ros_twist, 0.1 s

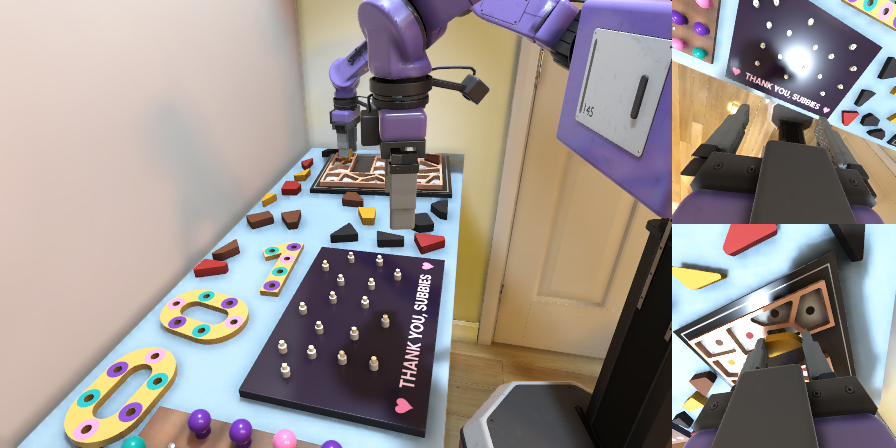R 549 -519 63, 0 0 -100, -37 -93 0, 49. L 461 166 233, 0 0 -100, 0 -100 0, 94. Base. Camera 505 656 473, 7 -87 -49, -100 -5 -6

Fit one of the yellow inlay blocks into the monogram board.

right_twist: {linear: {x: 0.000, y: 0.000, z: 0.000}, angular: {x: 0.00, y: 0.00, z: 0.00}}
right_gripper: {position: 0.039}
left_twist: {linear: {x: 0.000, y: 0.000, z: 0.000}, angular: {x: 0.00, y: 0.00, z: 0.00}}
left_gripper: {position: 0.094}
cmd_vel: {linear: {x: 0.000, y: 0.000}, angular: {z: 0.00}}
